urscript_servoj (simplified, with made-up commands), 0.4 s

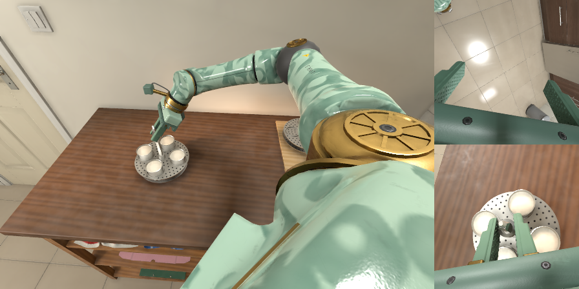R joints 85 64 -102 85 -75 47 -62, 540 -333 158, 36 50 -79, 80 -60 -1, 21. L joints 134 24 -127 114 158 -113 108, 350 208 328, -19 48 -86, 4 88 48, 110. Torso joints 421. Base. Head -53 46. Camera 88 -65 610, 42 -56 -72, -80 -60 0
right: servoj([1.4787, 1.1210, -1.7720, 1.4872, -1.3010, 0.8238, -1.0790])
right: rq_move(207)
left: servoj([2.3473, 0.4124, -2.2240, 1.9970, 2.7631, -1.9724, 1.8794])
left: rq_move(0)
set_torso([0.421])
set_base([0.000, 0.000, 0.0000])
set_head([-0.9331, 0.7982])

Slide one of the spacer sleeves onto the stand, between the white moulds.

right: servoj([1.3328, 1.0593, -1.7400, 1.3872, -1.2254, 0.7293, -1.1698])
right: rq_move(230)
set_base([0.000, 0.000, 0.0003])
